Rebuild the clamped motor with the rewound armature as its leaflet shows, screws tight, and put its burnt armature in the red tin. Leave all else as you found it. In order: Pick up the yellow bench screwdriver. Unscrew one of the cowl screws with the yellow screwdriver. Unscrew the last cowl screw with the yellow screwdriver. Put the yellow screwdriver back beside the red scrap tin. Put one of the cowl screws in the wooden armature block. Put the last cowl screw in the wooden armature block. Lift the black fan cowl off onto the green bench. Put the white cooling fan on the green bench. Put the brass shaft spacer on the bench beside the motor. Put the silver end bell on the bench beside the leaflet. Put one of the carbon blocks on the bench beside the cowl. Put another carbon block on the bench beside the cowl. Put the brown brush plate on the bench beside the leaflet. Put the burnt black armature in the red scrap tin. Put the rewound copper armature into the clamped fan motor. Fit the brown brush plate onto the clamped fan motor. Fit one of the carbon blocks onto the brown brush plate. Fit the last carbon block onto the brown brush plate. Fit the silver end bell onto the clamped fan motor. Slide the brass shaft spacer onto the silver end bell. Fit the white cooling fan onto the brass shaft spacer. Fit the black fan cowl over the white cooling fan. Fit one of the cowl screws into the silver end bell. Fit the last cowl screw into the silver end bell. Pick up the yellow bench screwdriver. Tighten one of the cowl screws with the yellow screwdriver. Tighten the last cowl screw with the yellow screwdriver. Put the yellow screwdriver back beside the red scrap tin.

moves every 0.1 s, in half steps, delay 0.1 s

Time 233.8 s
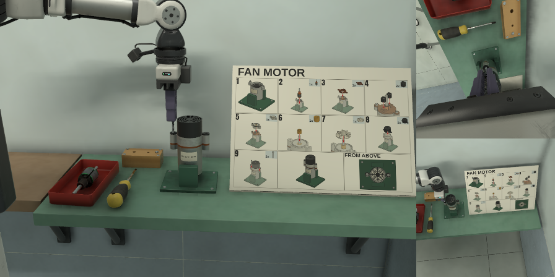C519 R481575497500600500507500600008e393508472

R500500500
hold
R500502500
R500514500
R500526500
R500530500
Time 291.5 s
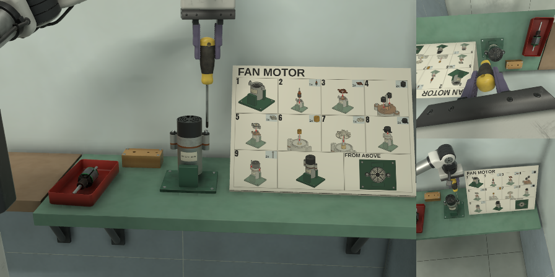C519 R500539496500600500406500467032e417508471

R500504498500380500500
R500504498500380500500
R498502498500380500500e494476491
R500498498500380500500
R500498498500380500500
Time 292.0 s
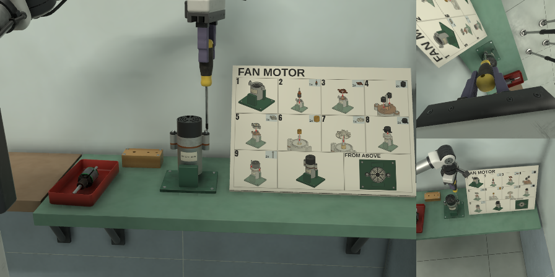C519 R500540495500600500488500401032e416503469

R500500500502380500500
R500500500502378500500
R502498500500378500500e500494498
R500498498500380500500e502502502
R500500500500380500500
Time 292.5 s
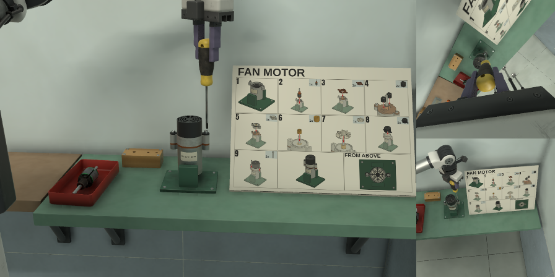C519 R500540495500600500585500447032e415499468

R500500500500380500500e502500500
R502498500500380500500
R502500500500380502500e504500499
R502500500500380502500e504506501
R500500502500380500500
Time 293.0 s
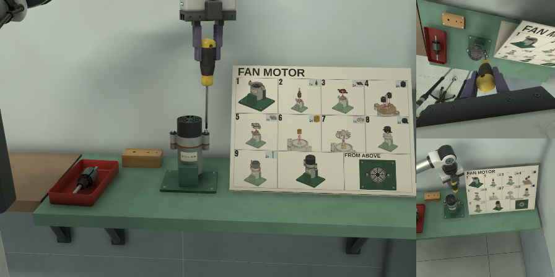C519 R501540495500600500585500553032e416499468

R500502502502378500500
R500504500502386500500
R502508500500430500500
R500510502498482500500
R500508500500546500500
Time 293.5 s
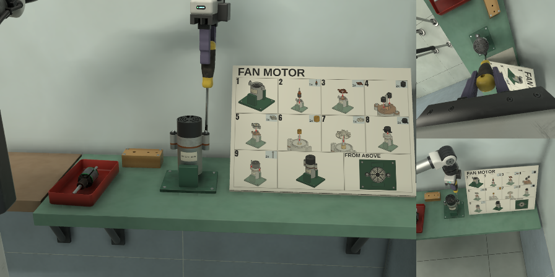C519 R501541495499600500526500596032e416496466

R500506498500596498500
R500504498498618498500
R500504500498622500500
R500504500500622500500
R500504500500622498500
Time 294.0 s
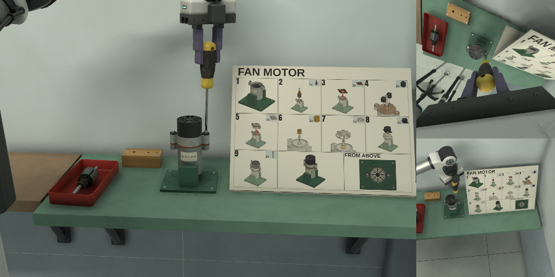C519 R501542495499600501595501530032e416501469

R498504500498622498500
R500504500498622498500
R500504500500622498500
R500504500500624498500
R500504502498624498500
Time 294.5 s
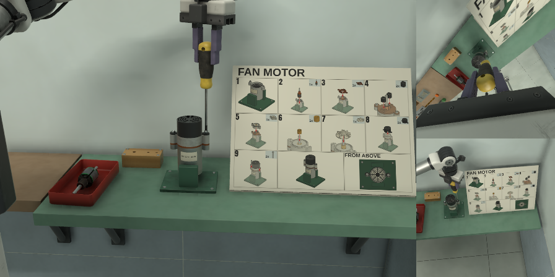C519 R500542495500600501568501427032e416506471

R500504502498622498500
R502504502498622498500
R502504502500624498500
R502504502500624498500
R502504502498622498500
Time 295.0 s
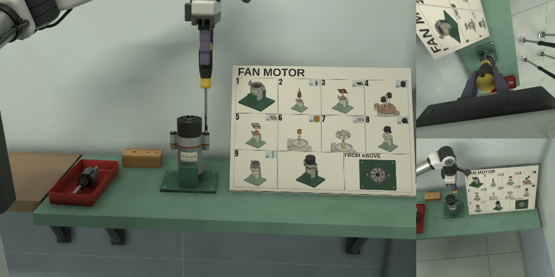C519 R500542495499600500464500407032e417510472

R502504502498622498500
R502504500498624498500e498498500
R502504500500624498500e496490499
R504504499500622498500
R504504499498622500500
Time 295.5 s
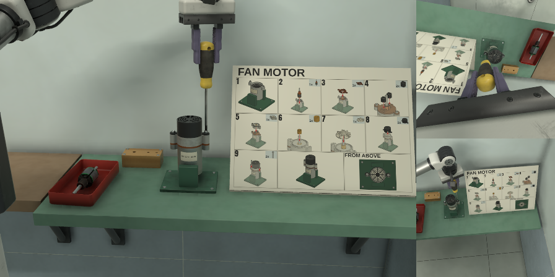C519 R500542496500600501400500492032e417510472

R504504499498614500500
R502504500498572498500
R502504500498528498500
hold
hold
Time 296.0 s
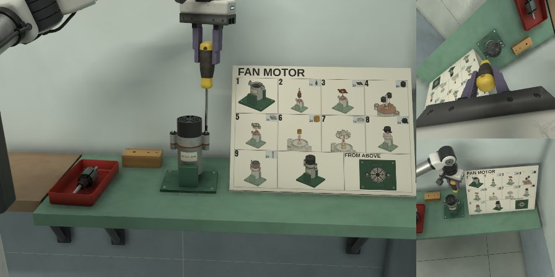C519 R500542496499600500411499545032e418512472

R500492500500450498500
R500484500500400498500
R500484500500382498500
R498494500500380500500
R498504498500380500500
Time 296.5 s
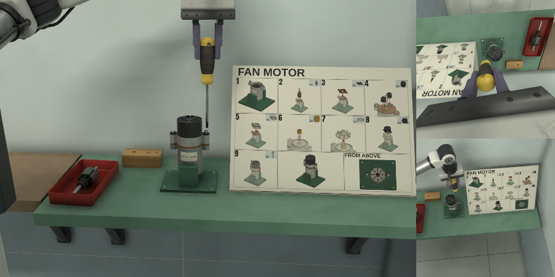C519 R500540496500600500406500467032e417508471

R498506498500380500500
R500502498500380500500
R500500500500380500500
R500500500500378500500
R500500500502378500500
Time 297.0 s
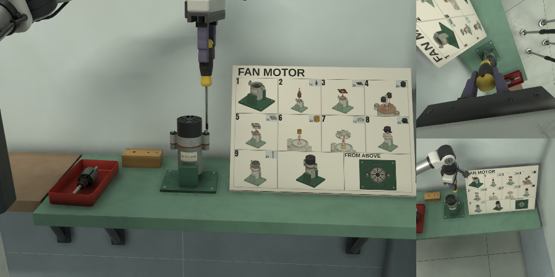C519 R500540495500600500477500403032e416505470

R500500498502380500500
R500498498500380500500
R500498498500380500500
R500500500500380500500
R502500500500380500500e502494498
